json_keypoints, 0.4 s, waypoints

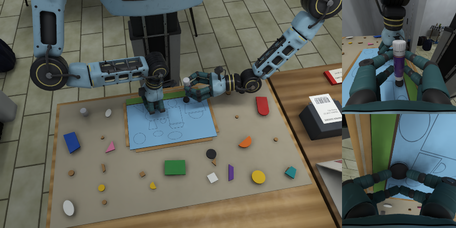R 213 -65 8, 5 -18 -98, 97 26 0, 24, tips 19 -20 108, 19 20 109, -19 7 108, -19 -6 108. L 209 83 92, -17 -97 -17, -98 18 0, 16, tips 18 16 130, 19 -16 130, -19 -16 130, -19 16 131. Base. Camera 723 -53 805, -50 7 -86, 17 99 -2
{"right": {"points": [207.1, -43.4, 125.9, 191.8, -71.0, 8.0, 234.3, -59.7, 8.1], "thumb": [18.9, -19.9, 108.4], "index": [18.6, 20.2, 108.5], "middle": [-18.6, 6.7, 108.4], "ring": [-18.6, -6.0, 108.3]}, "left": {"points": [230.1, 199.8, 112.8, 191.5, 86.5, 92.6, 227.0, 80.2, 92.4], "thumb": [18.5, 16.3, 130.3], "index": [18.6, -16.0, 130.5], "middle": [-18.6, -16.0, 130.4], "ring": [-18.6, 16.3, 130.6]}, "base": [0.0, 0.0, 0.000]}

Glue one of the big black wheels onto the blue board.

{"right": {"points": [207.1, -43.9, 122.5, 192.7, -71.0, 4.6, 233.3, -60.2, 4.7], "thumb": [18.9, -19.5, 108.7], "index": [18.6, 19.7, 108.3], "middle": [-18.6, 6.7, 107.9], "ring": [-18.6, -4.4, 106.9]}, "left": {"points": [229.9, 199.1, 112.7, 198.7, 84.6, 92.3, 219.3, 80.9, 92.2], "thumb": [18.6, -5.3, 120.9], "index": [18.6, 20.0, 106.5], "middle": [-18.6, 21.1, 106.2], "ring": [-18.6, -19.7, 107.6]}, "base": [-0.1, 0.0, 0.000]}
